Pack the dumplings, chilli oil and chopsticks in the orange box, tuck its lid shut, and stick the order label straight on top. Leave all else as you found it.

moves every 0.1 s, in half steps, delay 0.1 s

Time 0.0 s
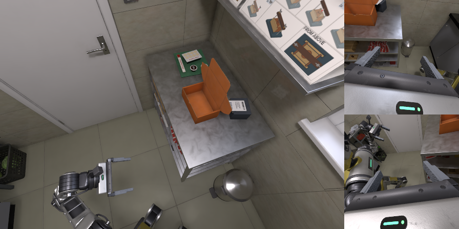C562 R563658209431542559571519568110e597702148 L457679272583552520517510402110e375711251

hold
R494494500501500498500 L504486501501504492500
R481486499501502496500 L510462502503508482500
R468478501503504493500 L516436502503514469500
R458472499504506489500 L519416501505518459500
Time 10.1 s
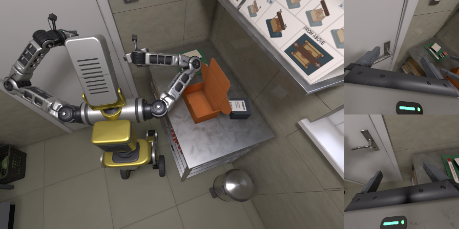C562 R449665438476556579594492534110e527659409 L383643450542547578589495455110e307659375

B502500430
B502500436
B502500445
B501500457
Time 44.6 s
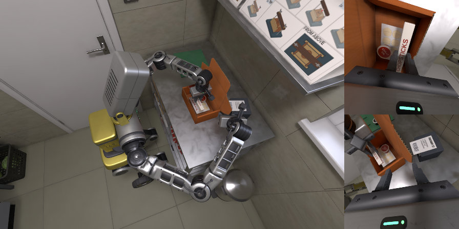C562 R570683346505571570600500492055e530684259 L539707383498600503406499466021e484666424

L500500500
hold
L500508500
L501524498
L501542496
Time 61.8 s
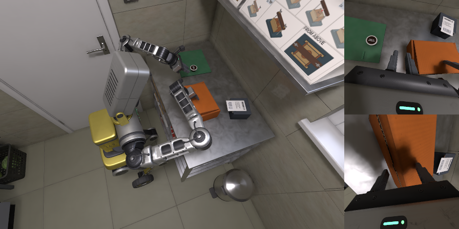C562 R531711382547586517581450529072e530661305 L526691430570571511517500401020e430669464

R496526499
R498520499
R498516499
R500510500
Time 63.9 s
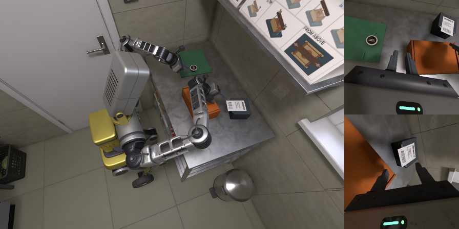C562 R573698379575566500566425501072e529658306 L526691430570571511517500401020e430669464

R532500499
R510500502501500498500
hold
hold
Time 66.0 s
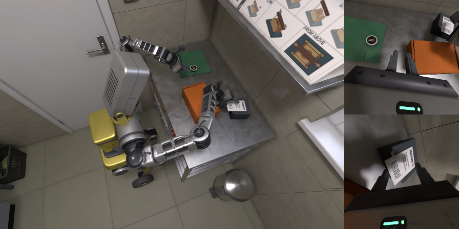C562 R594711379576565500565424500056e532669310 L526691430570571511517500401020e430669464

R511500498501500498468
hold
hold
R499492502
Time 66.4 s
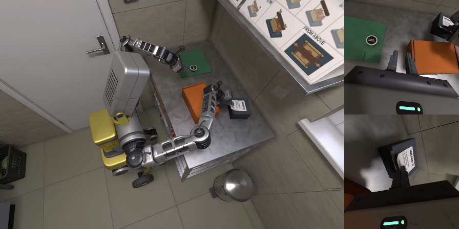C562 R594711378577564500564423500000e532669310 L526691430570571511517500401020e430669464

R500480500
R498460499
R500440500
R497426501
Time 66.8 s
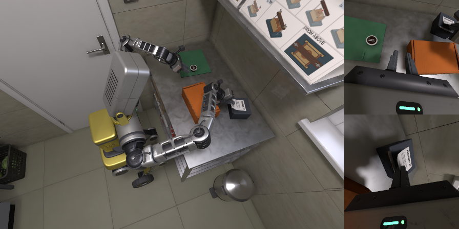C562 R594707379577564500564423500000e531667309 L526691430570571511517500401020e430669464

R490418503500498500500
R472426506500494500500
R442446512500488500500
R416470518500484500500
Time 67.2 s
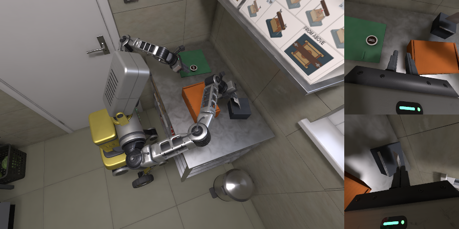C562 R591691379577564502564423501000e529660309 L526691430570571511517500401020e430669464

R403488519500482500500e493472478
R399500519500480500500e493476485
R398504521500480500500e493480489
R398504521499480502500
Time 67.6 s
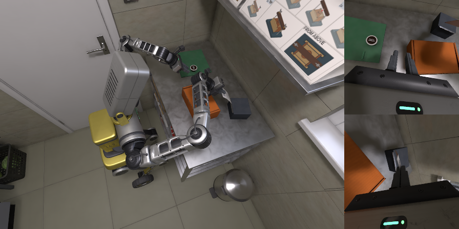C562 R571687383576564512563423510000e527654305 L526691430570571511516500401020e430669464

R395504522499480502500
R405504520499480502500
R423502516500484500500
R450502509500490500500
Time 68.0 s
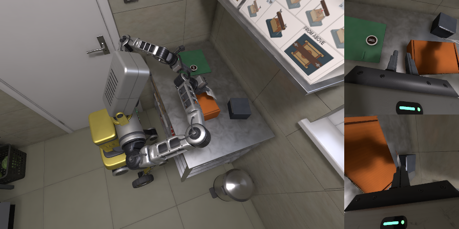C562 R550687388573564523561423520000e526651305 L526691430570571511517500401020e430669464

R477502504
hold
hold
R503514503 L515504482501512498480
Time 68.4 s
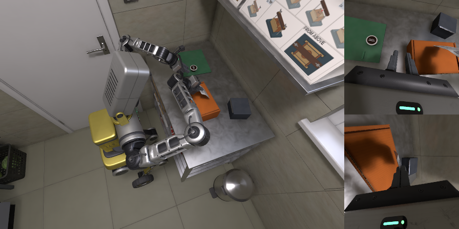C562 R543687389572564527560423522000e525650306 L526691430570571511517500401020e430669464

R507528505 L532510461500526496500
R506538502 L550514442500538496500
R498542499500498500500 L557514429498546495500
R489542496 L559514424498548493500
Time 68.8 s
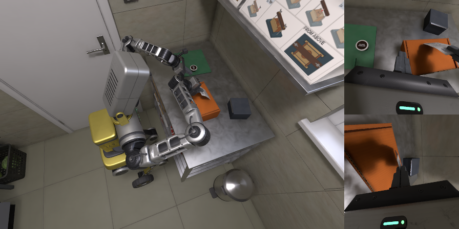C562 R544692390572564526560423522000e526652306 L532693422572569500500499400000e434670463

R483538494 L559516424498550493500
R481534493 L559516424498550493500e558510481
R483534494 L557516423497550492500
R489534496 L555520427497550492500
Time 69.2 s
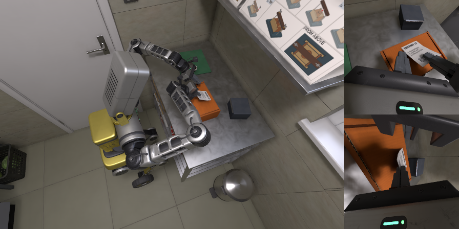C562 R541701388572564527560423523000e527655307 L544697406570566472464499407000e446673460

R493530497 L548526435498544493500
R494524498 L531532458500528496500
R496516499 L513534482499512497500
R500508500 L503534497499504497500
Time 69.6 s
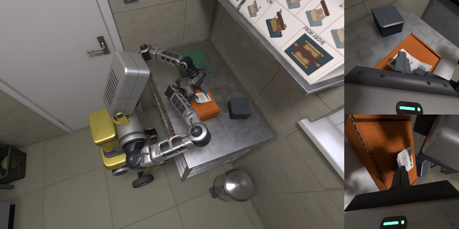C562 R539707388572564527560423523000e528658308 L554702393561562451438500422000e459679455

L500534500
L500530500
L500524500
L500514500
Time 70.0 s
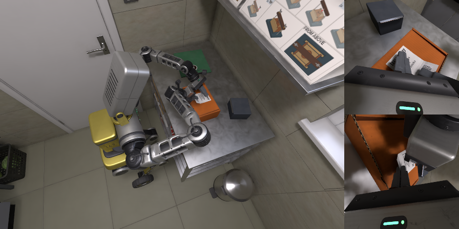C562 R539708388572564527560423523000e528658308 L555708392561561450436500423000e459682455

hold
hold
R500500500500500500514
hold
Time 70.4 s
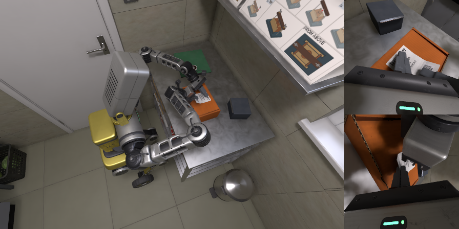C562 R539708388572564527560423523000e528658308 L555709392562560450437500423000e458683456

hold
hold
R496498499
R491492496
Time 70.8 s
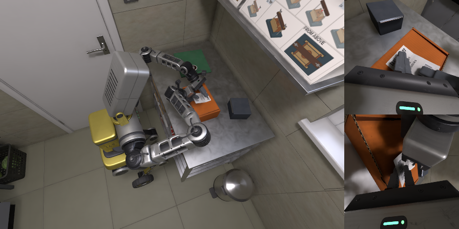C562 R539708388572564527560423523014e528658308 L555709392562560449437500423000e458683456

R479484492 L497506501
R470474489 L494494500
R471464474502502501500 L485486494
R480454452507506503500 L470480489
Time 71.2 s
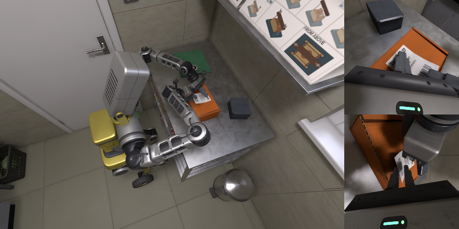C562 R535705386572564527560423523014e527656308 L554709392561561450436500423000e458683456

R498454431513512505500e503476430 L463490486
R514458418517516506500 L466506487
R522460412519516507500 L478518492
R526462409519516507500 L489524494
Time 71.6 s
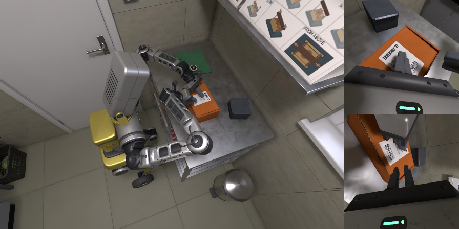C562 R533695373572564527564424511014e528651294 L547707390561561450437500423000e455681458

R523466417518514504500 L498522499
R519470432514512503500
R514480456509508504500 L499504502
R507492481 L496492499
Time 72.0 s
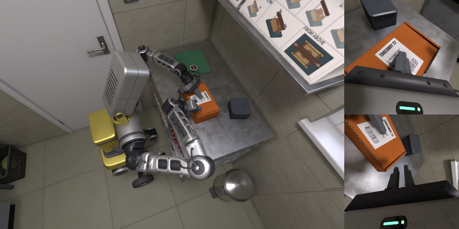C562 R538687355572563529567426495014e527653273 L546710389562561450437500423000e454682458

R501500496500502500500 L487482495
L470480489e485478505
L461492485e477484510
L466506487
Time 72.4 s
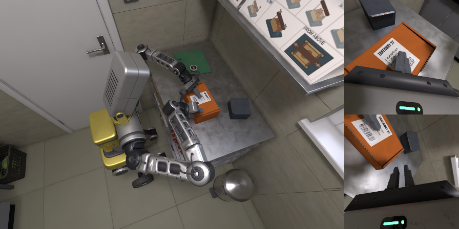C562 R539686353572563528567426492014e527654270 L543707388561561450437500423000e452680459

L479518492
L491526496
L496522499
hold
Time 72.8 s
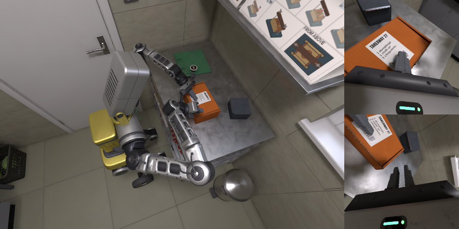C562 R539686353572563528567426492014e527654271 L538710386561561450437500423000e449680460

hold
hold
R502500501
R502500501500500500540 L502508501501500503540
R502500501500500500540 L502492501501500503540
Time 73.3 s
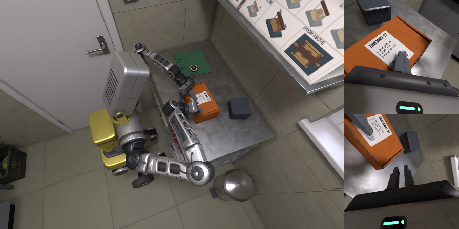C562 R538686353572563528567426492014e527654271 L538710386562561450436500423000e449681460

R502500501500500500535 L499472504501498503540
R500500500 L485448522500490500524
L470438544499480497500
L456440565499472497500
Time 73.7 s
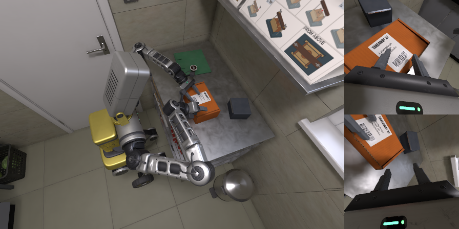C562 R539687353572563528567426492060e527654271 L537705388562561452439500421060e447678461

L448450576499468497500
L444454579498466495500
L444456579497464497500e410492511
L453462568499470497500
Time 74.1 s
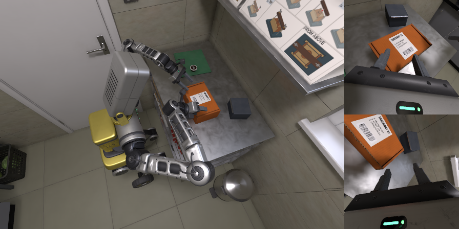C562 R539686353572563528567426492060e527654271 L526693403574559466458500409060e430676465

L465470553499478497500
L481484529500488500500
hold
hold
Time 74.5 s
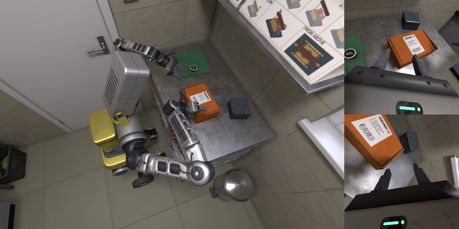C562 R539686353572563528567426492060e527654271 L518686415579557479475500403060e418676466

L502500501500500500500
hold
hold
L500502500
hold
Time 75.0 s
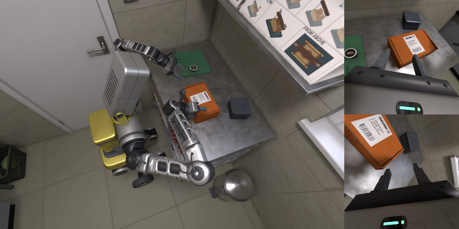C562 R539686353572563528567426492060e527654271 L518686415579558479475500403060e418675466

hold
hold
hold
hold
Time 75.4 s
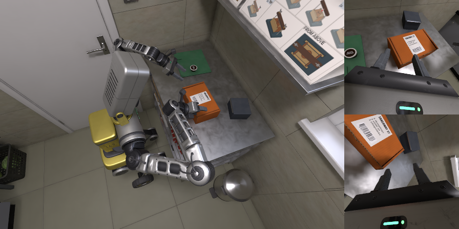C562 R539686353572563528567426492060e527654271 L518687415579558479475500403060e418676466

hold
hold
hold
hold
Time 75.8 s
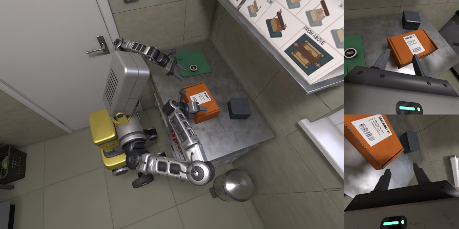C562 R539686353572563528567426492060e527654271 L518687415579558479475500403060e418676466

done
